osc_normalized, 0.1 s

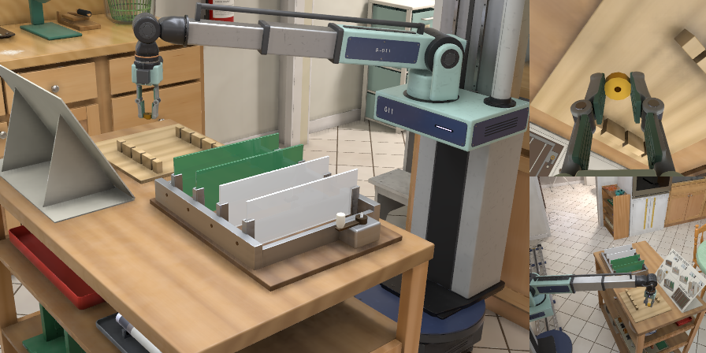R 795 -357 84, 2 -1 -100, -69 72 -3, 24. Base. Camera 1710 1287 688, -58 -72 -39, -78 62 1

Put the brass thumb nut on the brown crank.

[-0.003, 0.119, 0.114, -0.026, -0.051, 0.083, 1.00, 0.000, 0.000, 0.000]
